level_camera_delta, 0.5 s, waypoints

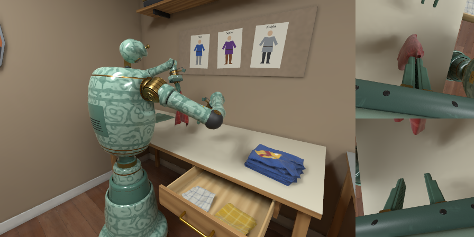R 156 362 1125, -44 82 38, 67 1 75, 37. L 9 172 1290, 26 93 -24, -65 -1 -76, 2. Base. Camera 1320, 0 29 96, 100 1 0

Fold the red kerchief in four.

R500500502497500496500 L483537514501500500502 B500500500
